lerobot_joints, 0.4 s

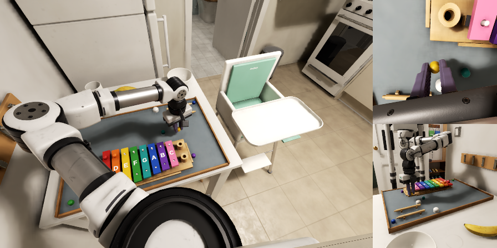R joints -52 97 102 116 89 76 91, 676 -37 65, 0 1 -100, -43 90 0, 16. Torso joints 610. Base. Camera 245 -11 644, 61 -9 -79, -14 -99 0
{"j1.pos": -51.6, "j2.pos": 97.0, "j3.pos": 102.4, "j4.pos": 116.2, "j5.pos": 89.4, "j6.pos": 76.0, "j7.pos": 90.5, "grip.pos": 15, "t1.pos": 609.8, "forward.pos": 0.0, "left.pos": 0.0, "turn_left.pos": 0.0}

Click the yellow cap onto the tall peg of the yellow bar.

{"j1.pos": -69.4, "j2.pos": 100.8, "j3.pos": 100.2, "j4.pos": 124.0, "j5.pos": 86.7, "j6.pos": 75.9, "j7.pos": 101.1, "grip.pos": 0, "t1.pos": 609.8, "forward.pos": -0.1, "left.pos": 0.0, "turn_left.pos": 0.0}
